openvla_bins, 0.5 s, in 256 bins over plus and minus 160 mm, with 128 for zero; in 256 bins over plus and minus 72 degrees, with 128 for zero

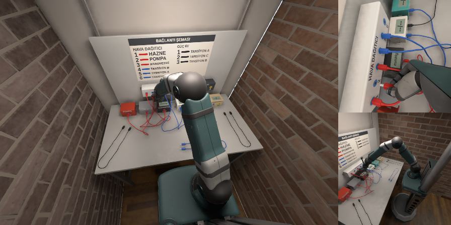R -123 -124 900, -69 -17 71, 55 51 66, 2, tips 16 33 124, 16 56 126, 7 45 63. Base. Head -7 50. Camera 811, 0 -64 -77

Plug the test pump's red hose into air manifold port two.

128 127 129 128 128 128 0 126 120 131 126 136 132 128 128 128 128 128 128 128 128
